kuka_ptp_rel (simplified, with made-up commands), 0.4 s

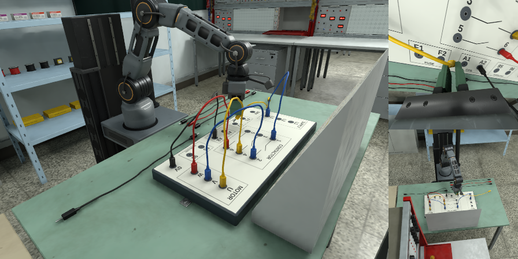R joints -12 19 98 -7 63 -13, 509 77 101, 3 -10 -99, 47 -88 10, 12. Torso joints 341. Base. Camera 906 -589 431, -59 66 -46, 76 64 -5

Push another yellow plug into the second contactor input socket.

PTP_REL {A1 1.64, A2 -0.67, A3 1.23, A4 2.77, A5 -10.69, A6 8.73}
GRIP(0.0)
